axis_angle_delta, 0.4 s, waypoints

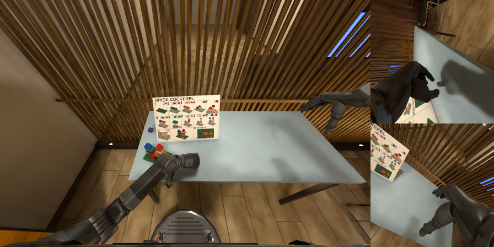R 394 -470 393, 0 0 -100, 100 0 0, 96, tips 15 -12 123, 21 106 124, 4 106 125, -13 107 122, -28 104 102. L 414 -47 37, 63 -12 -77, 19 98 -1, 13, tips 15 -27 125, 15 -66 126, 6 -44 74, -10 -40 66, -22 -40 59. Base. Head 0 46. Camera 78 -3 706, 68 0 -73, 0 -100 0

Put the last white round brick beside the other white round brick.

right position: -0.1 0.0 0.0; rotation: 0.24 -0.38 -0.89 0.1
left position: 0.0 -0.1 -1.7; rotation: 0.28 0.11 0.95 0.5; gripper: 0.1; thumb: 0.0 -0.9 -0.2; index: 0.0 0.9 -0.2; middle: 0.0 0.0 0.0; ring: 0.0 0.0 0.0; little: 0.0 0.0 0.0
base: 0.0 0.0 0.0
head: -0.1 0.0
